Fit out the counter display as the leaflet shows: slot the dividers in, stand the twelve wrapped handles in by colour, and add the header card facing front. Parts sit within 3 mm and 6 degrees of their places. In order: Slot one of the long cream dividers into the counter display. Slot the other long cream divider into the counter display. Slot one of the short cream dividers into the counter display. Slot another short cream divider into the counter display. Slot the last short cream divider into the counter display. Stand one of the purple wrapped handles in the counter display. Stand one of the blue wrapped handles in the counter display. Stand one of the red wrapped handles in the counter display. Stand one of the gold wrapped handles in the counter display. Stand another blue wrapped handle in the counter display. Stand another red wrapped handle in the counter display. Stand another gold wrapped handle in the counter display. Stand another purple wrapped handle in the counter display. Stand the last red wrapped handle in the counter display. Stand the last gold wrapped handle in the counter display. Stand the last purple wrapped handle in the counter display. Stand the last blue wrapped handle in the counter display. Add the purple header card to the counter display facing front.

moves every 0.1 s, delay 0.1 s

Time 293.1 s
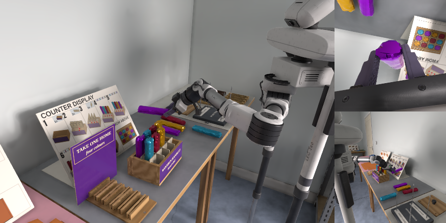C524 R503614520436567538483536408038e578583415

R512464492515486494500
R510470491515487494500
R508475491515488494500
R506482490515488494500
R505487489516488494500
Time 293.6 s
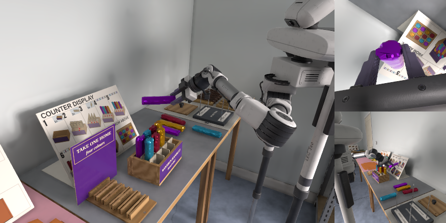C524 R508598516434564540508559420038e585583412

R504490488516488494500
R504490488516489494500
R504491488516489493500
R505491489516489493500
R504491488516488494500
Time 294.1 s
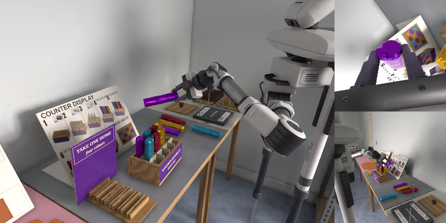C524 R510593510433560543531576443038e591589409

R504490489516488494500
R504490488516489494500
R504490488516489494500
R504491488516489494500
R504491488516489493500
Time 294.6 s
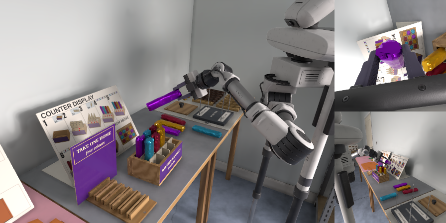C524 R512588504430555545549583473038e598595407

R504491488516489493500
R504491488516488494500
R504490488516488494500
R504490488516488494500
R504490487516489493500
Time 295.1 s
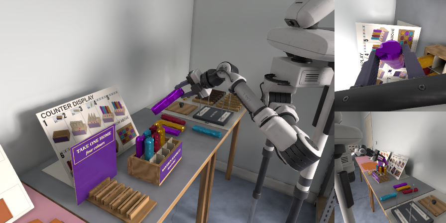C524 R515584498427551546561579507038e603599406

R504491488516489493500
R504491487516489493500
R504491488516488494500
R504491487516488494500
R504491487516488494500
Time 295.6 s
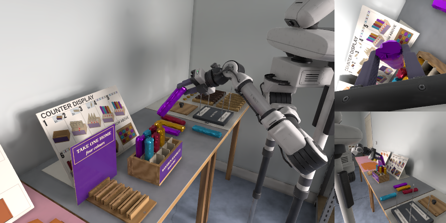C524 R517579491424547545565565541038e609601406

R504490487516489494500
R504491488516489494500
R504493487516489494500
R504497487516489493500
R504504487516489493500
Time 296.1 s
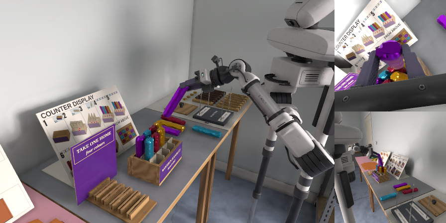C524 R518575485421544542560542568038e614603405

R505512487517490494500
R505520486517490494500
R505526485517491494500
R504530486516492494500
R501531486514493495500
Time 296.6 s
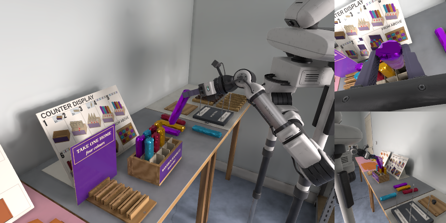C524 R521583478419541541550513586038e624619409

R496526488509495497500
R493519491
R494510495501499500500
hold
hold
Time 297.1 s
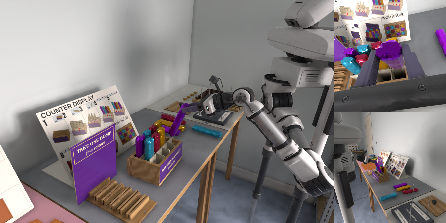C524 R519593473418539541545501589038e627628413

R500500500
hold
R495503501501501500500
R486507504502501502500
R484512505503501503500
R491514503502500504500
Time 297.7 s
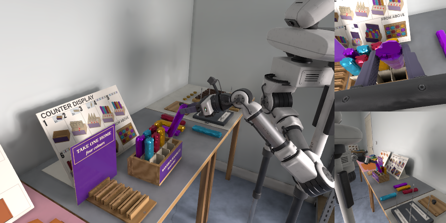C524 R515595474418538542546500589038e624631414

R499512499501500503500
R502509499
R502506499
R503503498500500499500
R500501500498500495500
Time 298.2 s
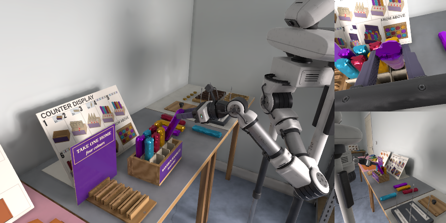C524 R515600474417534543546500589038e627637417

R492500504495500490500
R484502508493500485500
R480505510492500482500
R480511511490500482500
R481520512489500483500
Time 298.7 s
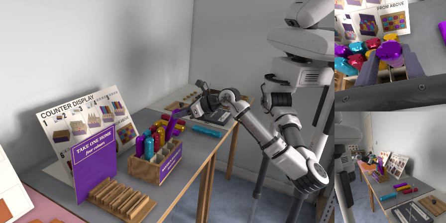C524 R509602477427556539546499589038e611615408

R486520510491500487500
R493511505
hold
hold
hold
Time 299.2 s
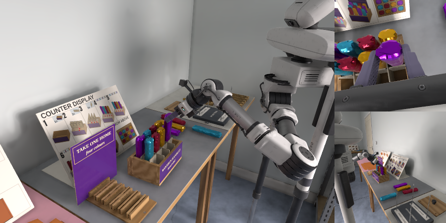C524 R504608480436569532546502589038e603608407

R498514503498500499500
R496526504497499497500
R496529503498499496500
R496521501
R498511500500500498500
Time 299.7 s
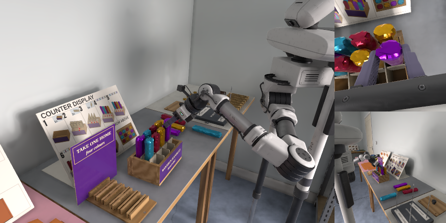C524 R503616481438573529545503589038e601610408

hold
hold
hold
R500500499
R500501499
R500503499
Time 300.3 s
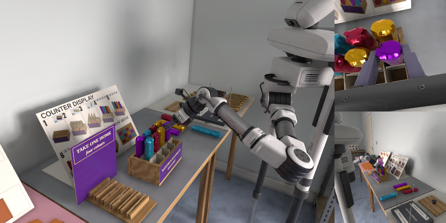C524 R502618481439573529545502589038e601611408

R500503500500500500510
R500502500500500500505
hold
hold
hold
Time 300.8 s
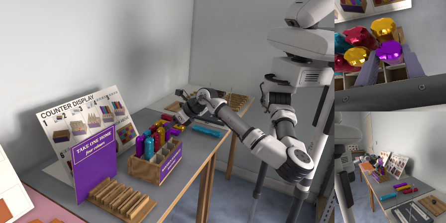C524 R502619481439573529545502589046e601611408

hold
hold
hold
R504487498
R507475498500500500507
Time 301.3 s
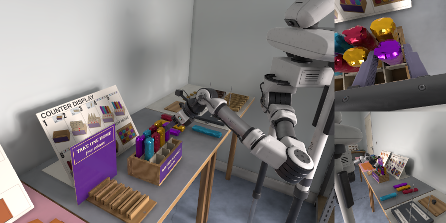C524 R503618481439573529545502589043e601610408

R509471504499501498500
R507478515497501496500
R502490532494501491500
R498501547491502487500
R495507555489502485500
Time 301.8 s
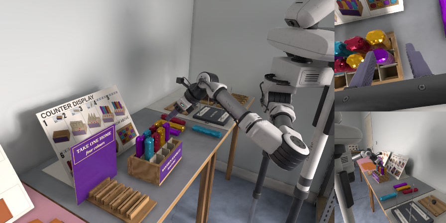C524 R505609492448582524547504588050e588594410

R494509556489502484500
R493508555490502484500
R493509555490503484500
R494509554490503485500
R494510554490503485500
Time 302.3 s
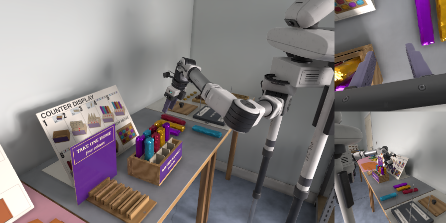C524 R502614520473596509552507585050e555576433

R494512554491502485500
R494514554491502485500
R494516553492502486500
R495517553492502486500
R495520553493502487500
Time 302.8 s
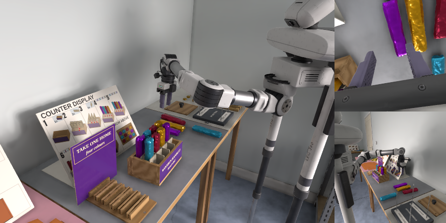C524 R500621546498600494557506582050e535573467

R495521553493503487500e483503571
R495521552493502487500e489505573
R494520551493502488500e494509577
R494521551494502488500e500511582
R494520549494502488500e509514585
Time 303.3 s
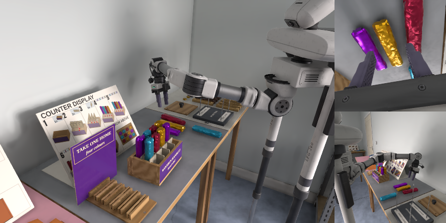C524 R498631573521596481561502579050e531577505

R495515542495502490500
R496513534496501492500
R497509521497501495500
hold
hold
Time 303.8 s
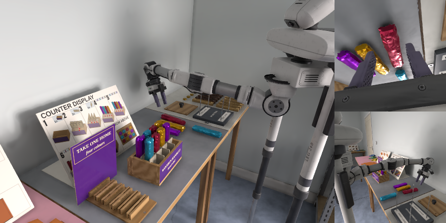C524 R497636588532591475563499578050e539585536

hold
R500500500
R501503499
R504511496498499498500
R507520493496499496500
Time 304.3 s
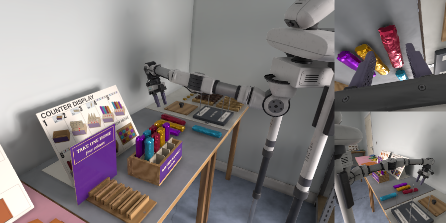C524 R497638587533591474562500578050e539585535

R509525493495500494500
R508522493496500495500
R505513495
R502504498499500499500
hold
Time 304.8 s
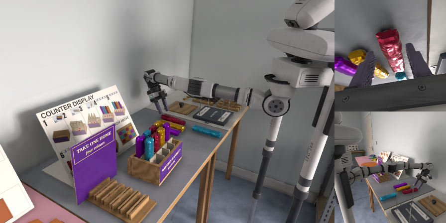C524 R500646584538587469562500578050e539591536

hold
R502507499
R504514499500500499500
R504519498
R503518498
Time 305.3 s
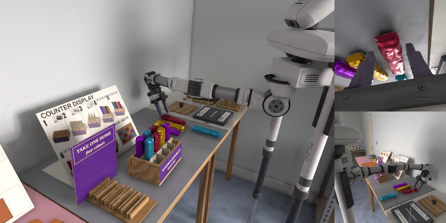C524 R501651584539586469562500578050e538593535

R502511498
hold
hold
R500500500500500500496
hold
hold
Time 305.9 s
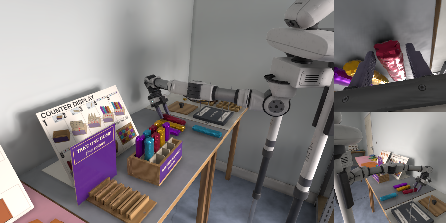C524 R502654583539586469562500578050e538594534

hold
R500500500500500500496
hold
R500500500500500500496
hold
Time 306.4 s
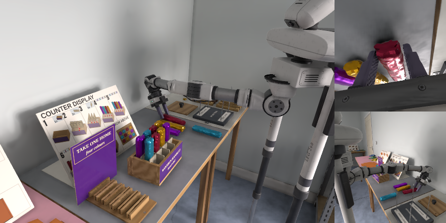C524 R502654583539586469562500578040e538594534

R500500500500500500496
hold
R500500500500500500496
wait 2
R501486498501499501500
R503473495503499503500
R507464488505498506500e484464451
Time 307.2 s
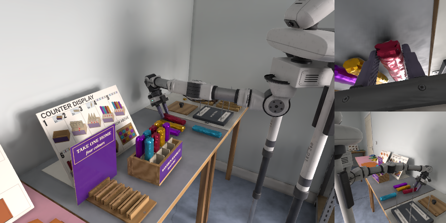C524 R502649582538588471562500579039e535590528

R512466482507498508500e485460440
R516466475509497511500e490457427
R519464471511496513500
R522462468512495514500e504464421
R523461468513495515500e511471423
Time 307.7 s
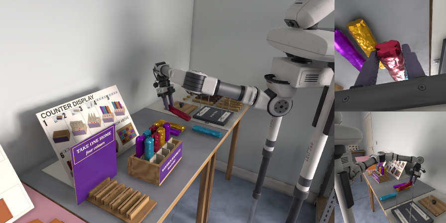C524 R510631570520597487557499582039e531570493

R522460467513495515500
R521460467513496515500
R521460467512496515500e526482436
R521460468512496515500e527494439
R518462466511496514500e525509442
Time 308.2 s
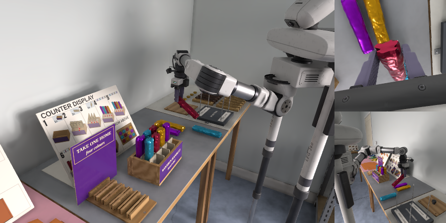C524 R521612553493599509552495585039e542560459

R514466463510496514500e529509445
R509471459508497513500e534507447
R505475455507498512500
R499482451504498510500
R494487447502498509500
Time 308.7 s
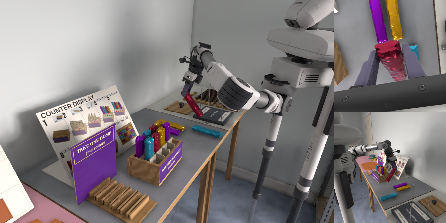C524 R525598532471593522549494587039e560565432

R490492445501499509500e547512459
R488493443500500509500e548516462
R488494442499500509500e546521467
R488495442499500508500
R487496442500499509500
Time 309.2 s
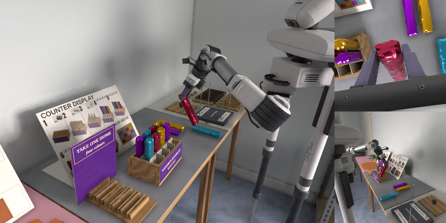C524 R519595504457587523549501587039e582574414

R487495442501499509500
R486495442502499510500
R486495443504499511500
R486495444506499513500
R485495444507499514500
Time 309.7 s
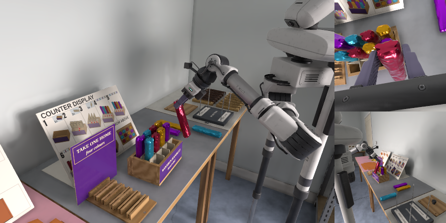C524 R511592475442577527547505588039e604593406

R485494445509499514500
R484494444510499514500
R485496447510499514500
R484499451509499513500
R485504463506499510500
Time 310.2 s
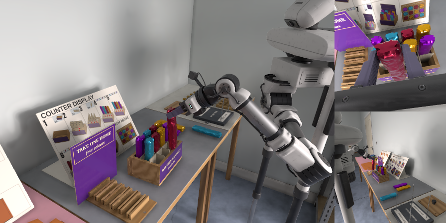C524 R503590448425555537545501589039e615615408

R487508477503499505500
R491508490501500502500
hold
hold
hold
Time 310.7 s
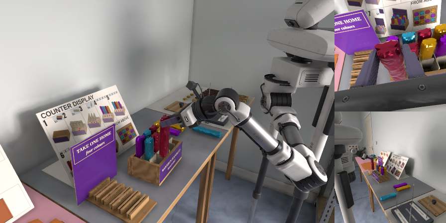C524 R499592442423550539545501589039e615620409

hold
R489504505500500499500
R480508509499500497500
R482511509499500497500
R491511504498500497500
R497509501
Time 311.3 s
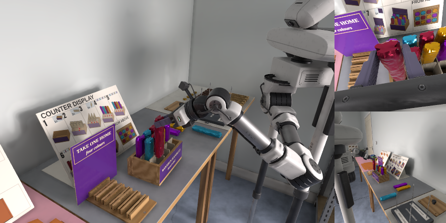C524 R494596445424553538545500589039e610618409

R498507501
R497506502
R496505502
R496505502
R496505502
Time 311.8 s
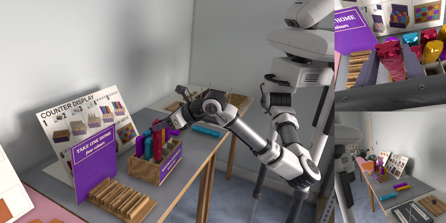C524 R492599445425554538545500589039e609619409

R499506501501500501500
R502508499501500502500
R507514497502500503500e511522507
R509519496501500503500e513526509
R506515498
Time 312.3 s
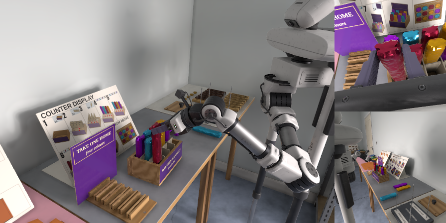C524 R493604445423551539545500589039e612627412

R502506499
hold
hold
R501514499
R501527499501500500500
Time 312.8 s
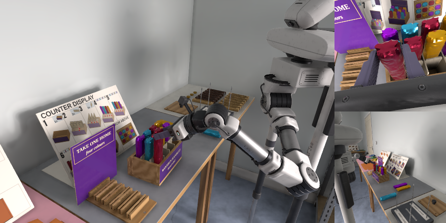C524 R494608444423551539545501589039e614630413

R500531500
R499523501
R499513501
R500505500
hold
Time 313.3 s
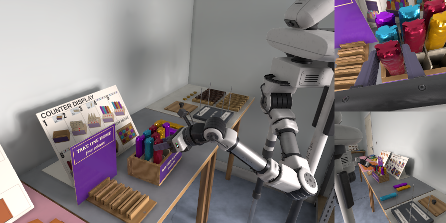C524 R494618444423550539545500589039e616636416

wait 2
R499501500
R499502500
R499503500
R500503499500500500510
R500502499500500500505
